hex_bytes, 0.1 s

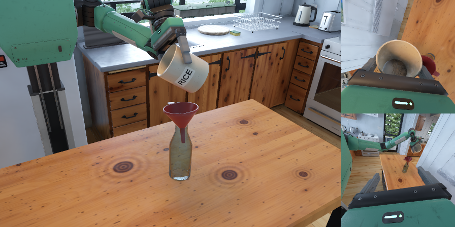R -637 182 905, 97 22 12, 20 -35 -91, 110. L 21 284 751, 27 76 -59, -48 64 61, 99. Camera 1646, 1 50 87, 100 -2 0

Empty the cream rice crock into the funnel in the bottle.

80080080080080080000070884A87D80C7CB88A306
